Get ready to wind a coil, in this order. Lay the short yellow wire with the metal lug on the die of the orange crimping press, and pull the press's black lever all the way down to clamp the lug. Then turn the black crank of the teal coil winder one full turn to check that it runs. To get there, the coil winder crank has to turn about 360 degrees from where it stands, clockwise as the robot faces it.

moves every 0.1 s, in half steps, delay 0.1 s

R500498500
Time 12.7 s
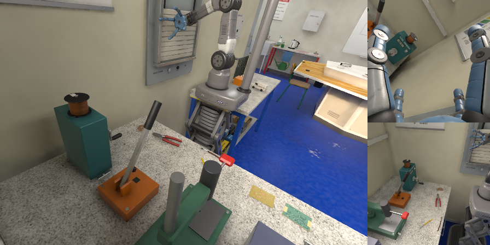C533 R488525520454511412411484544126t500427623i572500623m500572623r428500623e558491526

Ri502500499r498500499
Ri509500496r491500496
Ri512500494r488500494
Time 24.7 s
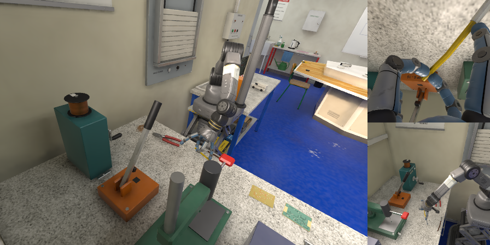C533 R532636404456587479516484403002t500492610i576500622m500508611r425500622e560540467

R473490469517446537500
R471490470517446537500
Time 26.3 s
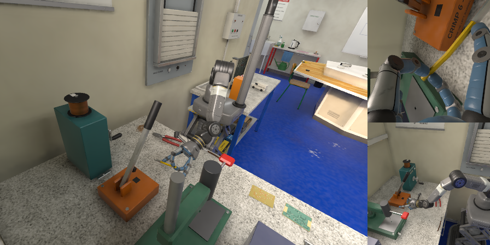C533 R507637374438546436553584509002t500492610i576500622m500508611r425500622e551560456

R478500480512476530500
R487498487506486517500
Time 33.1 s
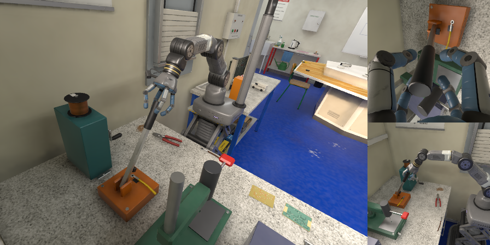C533 R486581387470581450590541514045t500470623i529500623m500529623r468500623e538539475

hold
R501498502t500505500i496500500m500495500
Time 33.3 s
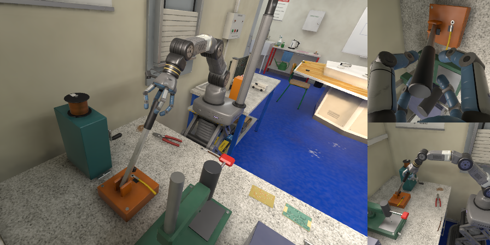C533 R486581387470581450590542513038t500474623i526500623m500526623r468500623e538539475

Rt500505500i495500500m500495500
Rt500505500i495500500m500495500
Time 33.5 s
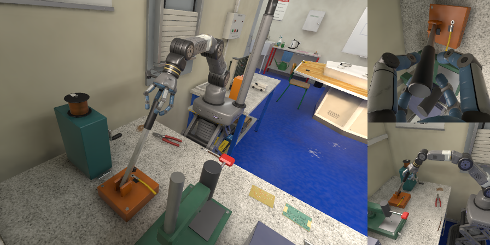C533 R486581387470581450590542513033t500477623i524500623m500523623r468500623e538539475

Rt500505500i495500500m500495500
Rt500505500i495500500m500495500
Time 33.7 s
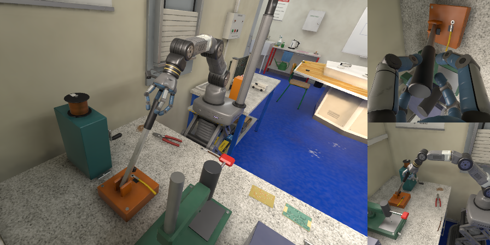C533 R486581387470581450590542513028t500479623i522500623m500521623r468500623e538539475

Rt500505500i495500500m500495500
Rt500500499i495500500m500495500
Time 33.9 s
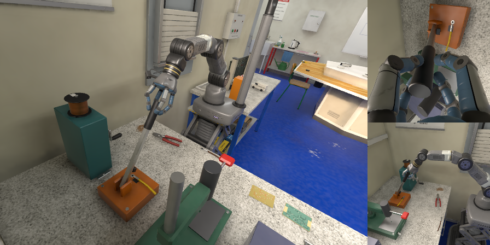C533 R486581387470581450590542513023t500481624i519500623m500518623r468500623e538539475

Ri495500500m500499500
Ri495500500
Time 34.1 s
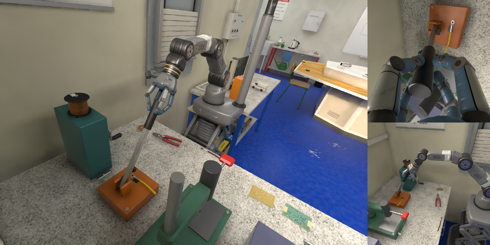C533 R486581387470581450590542513021t500482624i516500623m500517624r468500623e538539475

Ri495500500
Ri494500500
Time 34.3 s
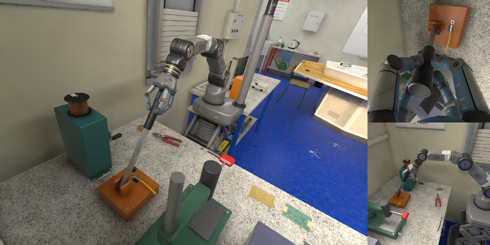C533 R486581387470581450590542513022t500481623i513500623m500517624r468500623e538539475

Ri494500499
Rt500503499i494500497m500494497r504500499
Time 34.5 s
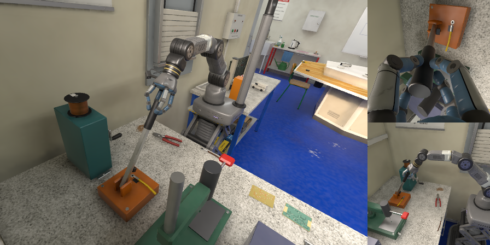C533 R486581387470581450590542513022t500481623i511500624m500517624r468500623e538539475

Rt500509496i486500491m500485492r514500496
Rt500512494i482500488m500481489r519500494
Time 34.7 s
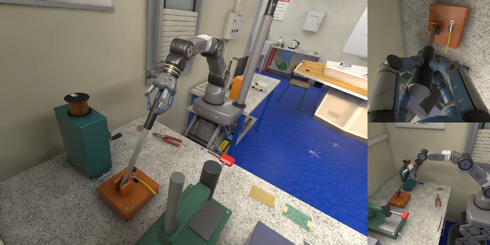C533 R486581387470581450590542513020t500482623i510500624m500516623r470500622e538539475

Rt500513493i480500486m500480488r518500493
Rt500514493i478500485m500478487r521500492
Rt500515492i476500483m500476485r524500490
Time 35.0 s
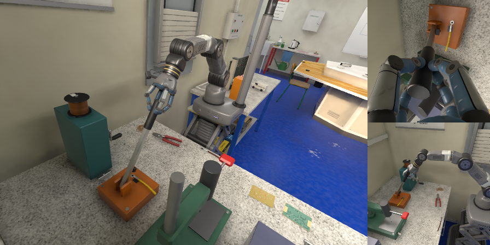C533 R486582387470581450590541513015t500484621i508500622m500513622r472500622e538539475

Rt500517490i474500480m500473482r527500487
Rt500518489i473500479m500472481r528500486
R501496504
R512506517496500501500i474500479
R524522534493500504500t500515491i477500483m500476484r525500489
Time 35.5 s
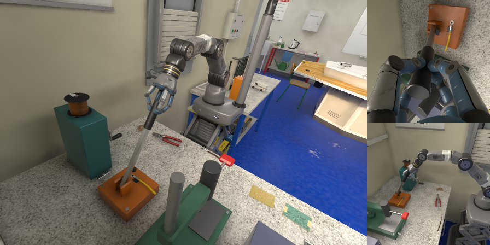C533 R486582387470581449590542513014t500484621i507500622m500513622r472500622e539537477

R539540552491498505500t500517490i476500481m500475483r527500487
R544556561491498505500i475500480m500474481r529500485
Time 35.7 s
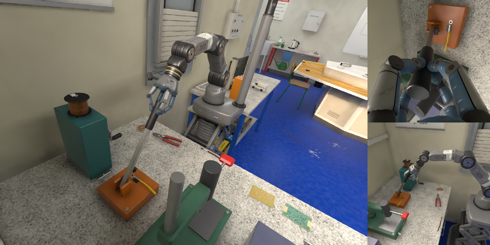C533 R489585391468579447589544512014t500485621i507500622m500512622r472500622e543530483

R544566561491498505500m500474482
R543572559491498505500r529500486
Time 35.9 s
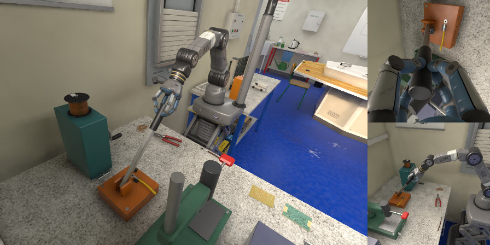C533 R494591398467576444588546511014t500485621i507500622m500512622r472500621e546526488

R539576554493498504500
R536582549493498504500
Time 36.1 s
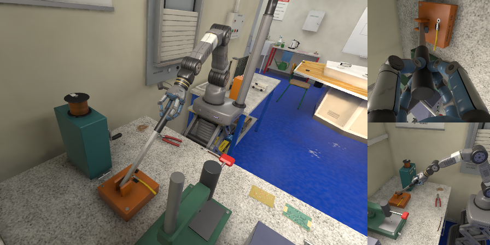C533 R498599404466572440587549509013t500485621i506500622m500512622r472500621e548524491

R531586542493498504500
R530590538493498504500
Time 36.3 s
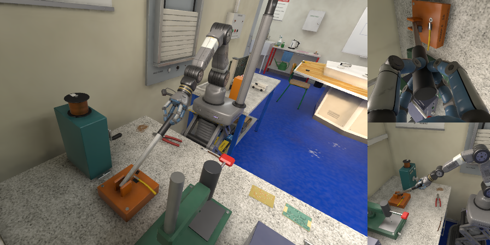C533 R501607408464569438586551507013t500485621i506500621m500511622r471500621e548524490

R525594532492498503500t500517490i477500482m500475481r529500487
R522596526495500504500
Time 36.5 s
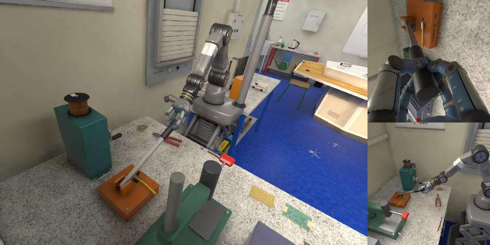C533 R503614411463567435585553506013t500485621i506500621m500511622r471500621e547525489

R517594520495500504500
R513588513495500504500
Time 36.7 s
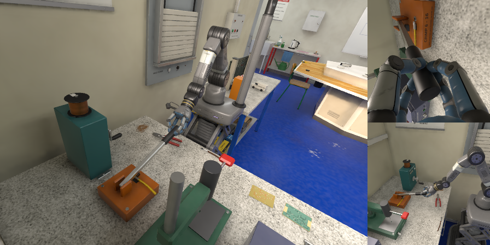C533 R506626415462563432583555504012t500485621i506500621m500511622r470500621e543531482

R509574508496500501500
R506558504498500501500i479499484m499476482r531499487
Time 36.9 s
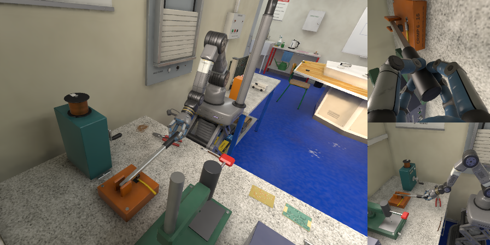C533 R506633416461561431583556503011t500486621i505500621m500510622r469500621e541534479

R504544501500500500500
R504532501502500499500i480499484m499477482r532499486
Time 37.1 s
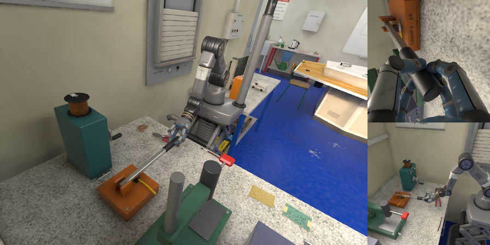C533 R507639417461559429582557501010t500486620i504500621m500510622r469500621e539539475

R504518499i480499484m498477482r532499486
R504510499i480499484m498477482r532499486
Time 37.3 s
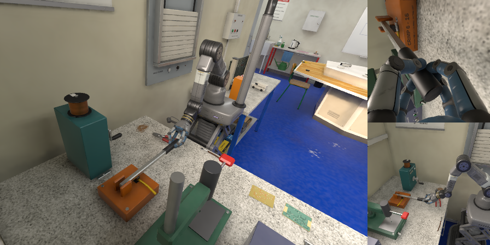C533 R507642417461557428582557501010t500486620i504500621m500509622r468500621e537542473

Ri480499485m498477482r532499486
Ri480499485m498477482r532499486
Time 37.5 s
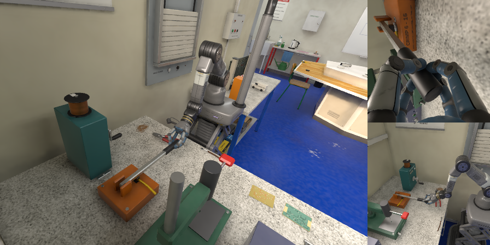C533 R507643417461558428582557501009t500486620i504500621m500509622r468500621e537543472

R504498499t499515491i481499485m497477482r532499486
R501472497503500501500t499515491i481499485m497477482r532498486
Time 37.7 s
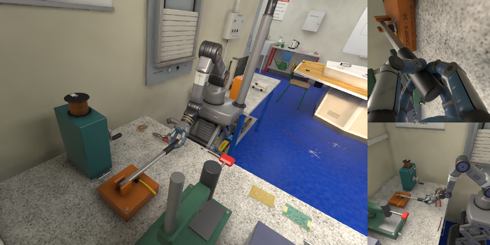C533 R507642417461558428582557501009t500486620i504500621m500509622r468500621e537542472

R501442496499500503500t499515491i481498485m497478482r532498486
R497414491497502503500t499515491i481498486m496478482r532498486
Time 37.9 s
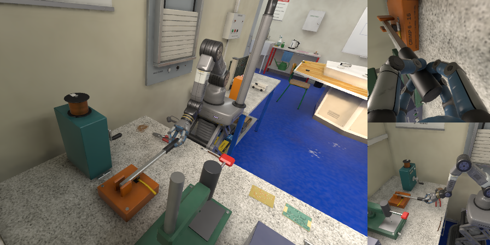C533 R507638417460557428581558501009t500486620i504500621m500509621r468500621e538541473

R493400485495502504500t499515491i482498486m496478483r532498486
R488392477495500504500t499515491i483498487m496479484r532498485
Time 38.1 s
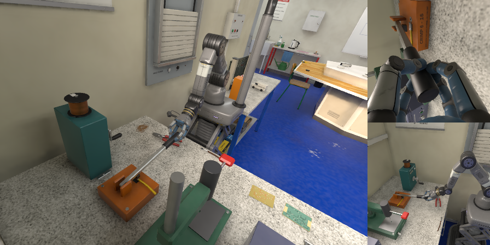C533 R506629415459555427581559499008t500486620i503500620m500508620r468500621e541535478

R483394470495500504500t499514492i478500481m500478483r534498483
R479392463493500504500t499513492i479500482r534498482
